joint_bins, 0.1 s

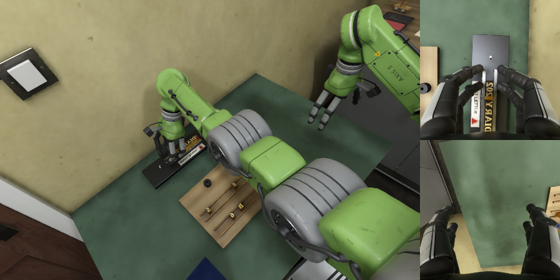R joints -2 -39 92 64 107 163 19, 421 -184 130, 0 0 -100, 0 100 0, 126, tips 18 -74 147, 18 74 147, -18 74 147, -18 -74 147. L joints -2 54 14 19 121 110 -26, 678 276 56, -4 40 -91, 99 12 0, 24, tips 18 20 147, 18 -20 147, -18 -20 147, -18 20 147. Torso joints 737. Base. Camera 170 338 703, 56 -25 -79, -57 -81 -16

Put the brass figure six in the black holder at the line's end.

128 128 128 128 128 128 128 255 128 128 128 128 128 128 128 128 128 128 128 128 127 110 153 132 120 143 116 48 128 128 128 128 128 128 128 128 128 128 128 128 128 128 128 128
